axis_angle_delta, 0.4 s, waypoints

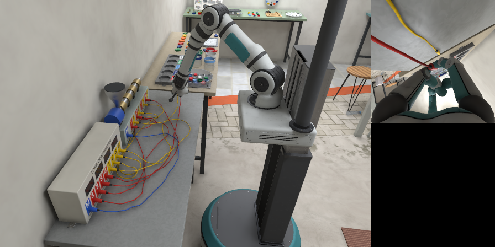R 497 -438 69, 12 -71 -69, 12 -68 73, 38, tips 0 28 100, 11 0 144, 15 20 106, -17 21 107, -13 0 146. Base. Camera 290 1096 872, 9 -82 -56, -99 -11 0

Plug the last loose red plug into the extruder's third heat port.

position: 4.6 1.2 1.3; rotation: 0.03 0.01 1.00 21.0; gripper: 3.8; thumb: 0.0 0.0 0.0; index: -1.8 0.2 -1.2; middle: 0.0 0.0 0.0; ring: 0.0 0.1 0.1; little: 2.0 0.2 -1.2
base: 0.0 0.0 0.0
